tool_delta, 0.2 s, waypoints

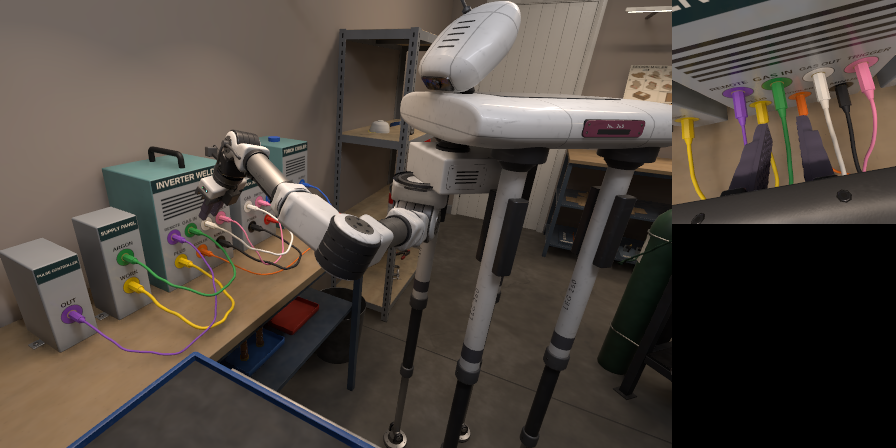R -312 343 855, -50 82 27, 49 0 87, 24. Base. Camera 558, 1 39 92, 100 -3 0

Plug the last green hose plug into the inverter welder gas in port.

R478505454500500500500 B500500500
